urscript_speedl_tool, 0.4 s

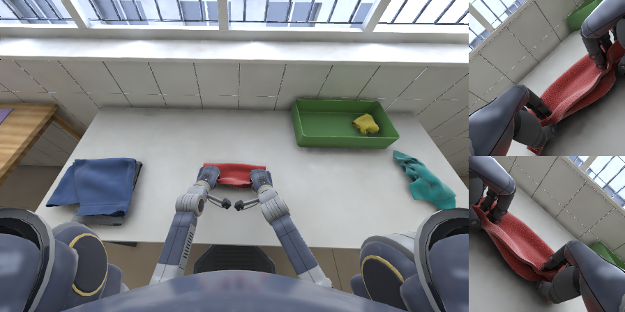R 81 684 299, -5 96 28, -14 -29 95, 8, tips 17 31 125, 22 54 126, 4 55 126, -13 50 122, -28 49 110. L -77 683 310, 6 96 28, -24 28 -93, 8, tips 17 -32 124, 21 -55 127, 4 -55 126, -13 -50 122, -28 -49 109. Base. Head 0 58. Camera 1485, 0 85 53, 100 0 0

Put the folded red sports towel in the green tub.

speedl(in_tool([-0.002, 0.006, -0.016, -0.02, -0.01, -0.01]), a=5) # right
rq_move(254) # right
set_thumb([0.000, 0.002, 0.000]) # right
set_index([-0.001, -0.003, 0.001]) # right
set_middle([0.000, 0.000, 0.000]) # right
set_ring([0.001, -0.006, -0.005]) # right
set_little([0.000, 0.000, 0.000]) # right
speedl(in_tool([-0.002, -0.005, -0.015, 0.02, 0.00, 0.00]), a=5) # left
rq_move(255) # left
set_thumb([0.000, -0.006, -0.002]) # left
set_index([0.000, 0.002, -0.001]) # left
set_middle([0.001, 0.006, 0.000]) # left
set_ring([0.000, 0.000, 0.000]) # left
set_little([0.000, 0.000, 0.000]) # left
set_base([0.000, 0.000, 0.000])
set_head([0.00, 0.00])
